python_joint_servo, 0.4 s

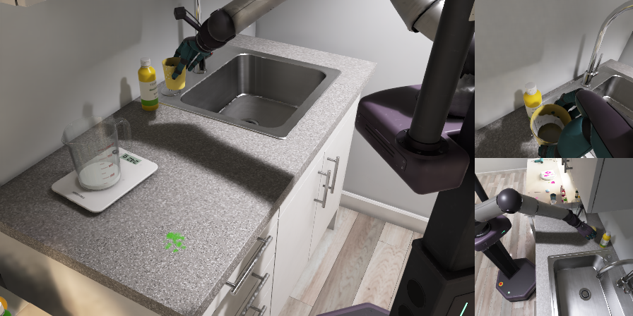R joints -23 63 35 76 72 -31 -38, 595 487 1081, 9 55 -83, 99 -17 -1, 54, tips 15 11 125, 21 81 125, 4 80 125, -12 74 122, -28 76 109. Torso joints 882. Camera -606 659 1642, 78 -23 -59, -28 -96 1
arm.servo_j([-0.400, 1.099, 0.604, 1.321, 1.265, -0.534, -0.655])
arm.gripper.move(0.054)
arm.move_thumb(0.015, 0.011, 0.125)
arm.move_index(0.021, 0.081, 0.125)
arm.move_middle(0.004, 0.080, 0.125)
arm.move_ring(-0.012, 0.074, 0.122)
arm.move_little(-0.028, 0.076, 0.109)
torso.move(0.882)

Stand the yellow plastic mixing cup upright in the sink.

arm.servo_j([-0.307, 1.182, 0.537, 1.245, 1.209, -0.508, -0.578])
arm.gripper.move(0.040)
arm.move_thumb(0.016, 0.029, 0.123)
arm.move_index(0.021, 0.070, 0.124)
arm.move_middle(0.004, 0.075, 0.124)
